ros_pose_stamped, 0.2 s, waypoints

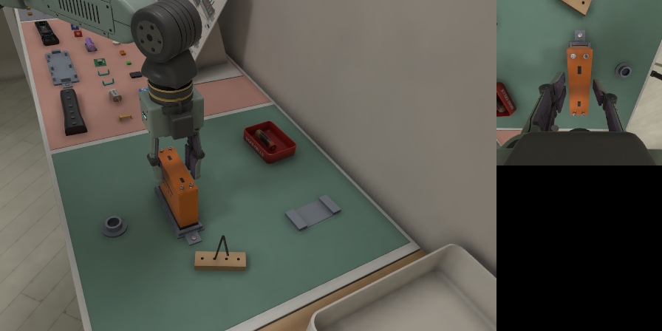R 650 6 102, 0 0 -100, -100 -1 0, 48. Base. Camera 499 -463 551, 40 63 -66, 88 -47 9
pose: {position: {x: 0.6500, y: 0.0056, z: 0.1024}, orientation: {x: -0.709, y: 0.705, z: -0.001, w: 0.001}}
gripper: {position: 0.0483}
base: {forward: 0.0000, left: 0.0000, turn_left: 0.000}

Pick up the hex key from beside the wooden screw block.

pose: {position: {x: 0.6497, y: 0.0009, z: 0.1321}, orientation: {x: -0.704, y: 0.710, z: 0.001, w: 0.003}}
gripper: {position: 0.0340}
base: {forward: -0.0002, left: 0.0000, turn_left: 0.000}
